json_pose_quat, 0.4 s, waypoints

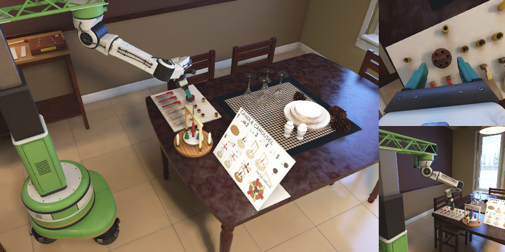R 845 2 85, 33 -9 -94, -25 -97 0, 73. Base. Camera 30 -1498 1264, 37 67 -65, 88 -48 0
{"arm": {"position": [0.845, 0.002, 0.085], "rotation": [0.023, 0.977, -0.123, 0.173], "gripper": 0.073}, "base": [0.000, 0.000, 0.000]}

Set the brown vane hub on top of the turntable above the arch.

{"arm": {"position": [0.850, 0.001, 0.069]}}
